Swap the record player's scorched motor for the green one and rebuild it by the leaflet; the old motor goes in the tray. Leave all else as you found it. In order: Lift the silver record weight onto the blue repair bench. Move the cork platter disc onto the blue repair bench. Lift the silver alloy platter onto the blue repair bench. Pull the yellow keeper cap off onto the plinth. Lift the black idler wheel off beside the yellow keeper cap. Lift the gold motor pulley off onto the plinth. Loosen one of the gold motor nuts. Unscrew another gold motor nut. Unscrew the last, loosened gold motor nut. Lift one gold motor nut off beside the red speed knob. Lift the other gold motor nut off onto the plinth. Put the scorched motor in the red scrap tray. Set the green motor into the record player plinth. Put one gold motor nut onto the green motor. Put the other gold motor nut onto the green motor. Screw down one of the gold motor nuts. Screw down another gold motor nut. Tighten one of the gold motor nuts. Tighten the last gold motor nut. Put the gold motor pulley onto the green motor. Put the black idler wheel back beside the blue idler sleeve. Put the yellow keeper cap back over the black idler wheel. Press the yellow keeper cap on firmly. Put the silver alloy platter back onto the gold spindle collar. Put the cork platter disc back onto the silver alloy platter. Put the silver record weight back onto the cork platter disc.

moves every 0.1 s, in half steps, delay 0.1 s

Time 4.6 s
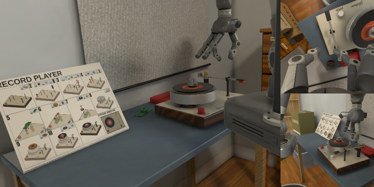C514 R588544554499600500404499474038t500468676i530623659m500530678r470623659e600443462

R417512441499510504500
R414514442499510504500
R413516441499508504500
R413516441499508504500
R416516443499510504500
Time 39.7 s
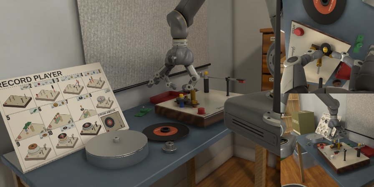C514 R535569518495600502416494554025t500475658i530624657m500523660r470624657e588441455

hold
hold
hold
hold
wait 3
R500512500
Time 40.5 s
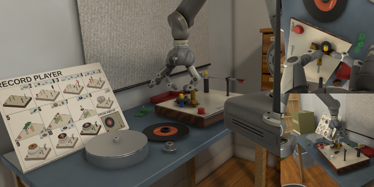C514 R536570519495600503416494553025t500475658i530624657m500523660r470624657e587441455

R499526497
R499530497
R501526498t500505500m500496500
R501516498t500506500m500495500
Rm500495500
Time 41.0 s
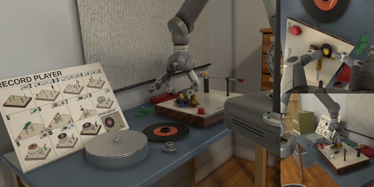C514 R536576518495600503416495553021t500477658i530624657m500521660r470624657e586442458

Rt500501500m500495500
R500500500t500498500m500495500
Rm500495500
Rm500495500
Rt500503499m500496498r500500501
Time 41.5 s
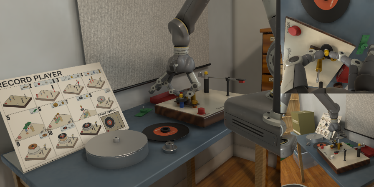C514 R536576518495600503416494553013t500478658i530624657m500514661r470624657e586442458

Rt500510495i500494505m500486491r500497503
Rt500516491i500493506m500478484r500493506
Rt500516491i500492506m500476483r500493506
Rt500517491i500492506m500475484r500492506
Ri500492506r500492506
